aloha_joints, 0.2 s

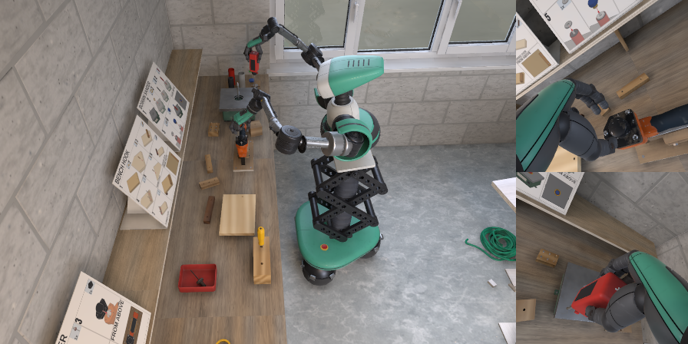R joints 132 77 -78 101 80 -103 37, 459 -412 1214, 0 -1 -100, 95 -31 1, 35, tips 19 21 124, 21 72 126, 5 71 125, -12 67 121, -28 68 109. L joints 115 17 -93 95 68 -87 87, 537 -40 1028, 1 -2 -100, -99 -14 -1, 44, tips 15 -17 124, 24 -77 125, 7 -76 125, -10 -40 66, -22 -39 59. Torso joints 216. Base. Camera 472 1571 2256, -1 -73 -69, -100 3 -3
[2.014, 0.296, -1.622, 1.661, 1.190, -1.520, 1.525, 0.46, 0.015, -0.017, 0.124, 0.024, -0.077, 0.125, 0.007, -0.076, 0.125, -0.010, -0.040, 0.066, -0.022, -0.039, 0.059, 2.297, 1.335, -1.363, 1.758, 1.404, -1.796, 0.639, 0.37, 0.019, 0.021, 0.124, 0.021, 0.072, 0.126, 0.005, 0.071, 0.125, -0.012, 0.067, 0.121, -0.028, 0.068, 0.109, 0.216, 0.000, 0.000, 0.000]

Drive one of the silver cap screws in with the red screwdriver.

[2.035, 0.295, -1.594, 1.646, 1.215, -1.545, 1.499, 0.46, 0.015, -0.017, 0.124, 0.024, -0.077, 0.125, 0.007, -0.076, 0.125, -0.010, -0.040, 0.066, -0.022, -0.040, 0.060, 2.299, 1.333, -1.362, 1.757, 1.404, -1.799, 0.639, 0.21, 0.020, 0.062, 0.108, 0.020, 0.048, 0.118, 0.004, 0.058, 0.120, -0.012, 0.062, 0.119, -0.028, 0.068, 0.109, 0.216, 0.000, 0.000, 0.000]
